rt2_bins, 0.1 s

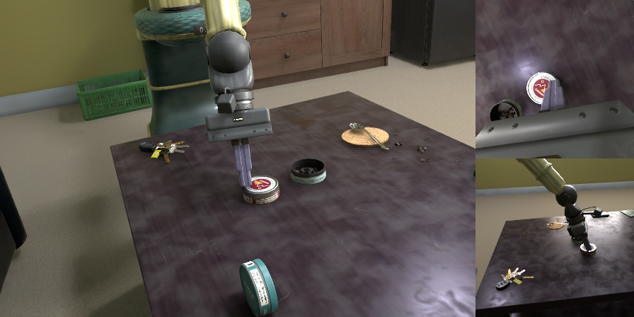R 756 -16 38, 37 -6 -93, -13 -99 1, 0. Camera 1437 -159 419, -88 17 -44, 24 96 -11

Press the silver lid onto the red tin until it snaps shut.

0 128 128 128 128 128 128 255
